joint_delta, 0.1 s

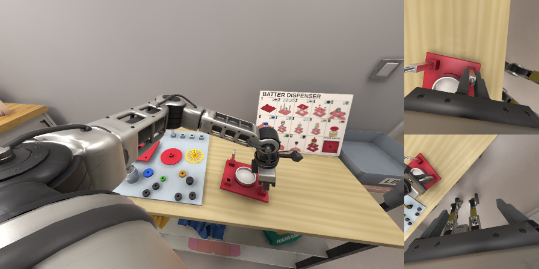R joints 116 48 -93 115 -67 97 -112, 365 -172 330, 0 0 -100, 0 -100 0, 110. L joints 77 27 -96 92 -101 64 -4, 463 39 76, 9 -25 -97, -94 -34 0, 12. Torso joints 468. Base. Head 39 39. Camera 107 54 532, 60 49 -63, 63 -78 0

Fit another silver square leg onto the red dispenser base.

L500500500500500500500519 B500500500
